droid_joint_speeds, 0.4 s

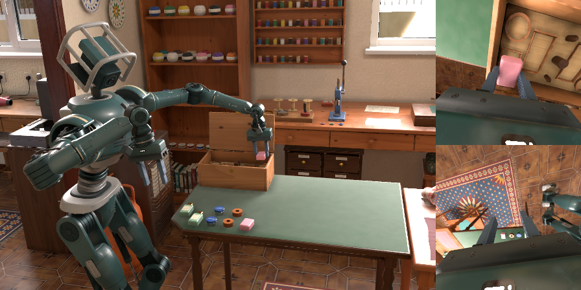R joints 106 76 -80 121 -80 102 -43, 377 -323 1132, 18 1 -98, -98 0 -18, 49. L joints 89 57 -108 58 -80 70 -91, 540 502 906, 8 0 -100, -100 0 -8, 39. Torso joints 425. Base. Camera 959 -1574 1740, -27 90 -35, 96 27 -5

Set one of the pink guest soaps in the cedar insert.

[0.00, 0.00, 0.00, 0.00, 0.00, 0.00, 0.00, 0.55, -0.20, -0.13, 0.01, -0.21, 0.04, -0.11, -0.07, 0.68, 0.000, 0.000, 0.000, 0.000]
